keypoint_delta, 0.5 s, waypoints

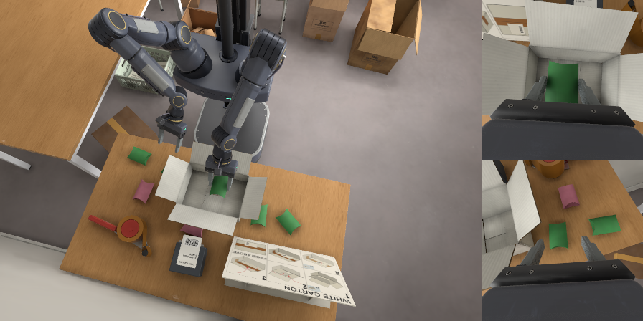R -315 1095 474, -30 77 -56, -88 0 47, 75. L -90 1056 290, -12 87 -49, -97 0 24, 62. Base. Camera 1226, -1 94 35, 100 1 0

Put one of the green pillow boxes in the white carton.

R506538474501499498501500498 L465531488497484475489484477 B500500500
